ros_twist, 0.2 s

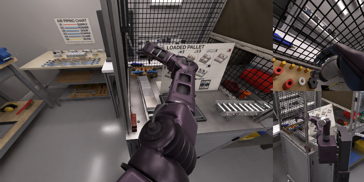R 347 -747 115, 5 -27 -96, 16 -95 27, 20, tips 13 23 105, 20 56 105, 5 55 105, -8 34 55, -18 33 50. Base. Head -60 43. Camera 91 -76 449, 36 -63 -68, -87 -50 0

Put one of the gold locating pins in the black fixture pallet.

twist: {linear: {x: -0.030, y: -0.040, z: -0.032}, angular: {x: -0.02, y: 0.04, z: -0.33}}
gripper: {position: 0.020}
thumb: {thumb_x: 0.000, thumb_y: 0.000, thumb_z: 0.000}
index: {index_x: 0.000, index_y: 0.000, index_z: 0.000}
middle: {middle_x: 0.000, middle_y: 0.000, middle_z: 0.000}
ring: {ring_x: 0.000, ring_y: 0.000, ring_z: 0.000}
little: {little_x: 0.000, little_y: 0.000, little_z: 0.000}
cmd_vel: {linear: {x: 0.000, y: 0.000}, angular: {z: 0.00}}
head: {pan: 0.00, tilt: 0.00}
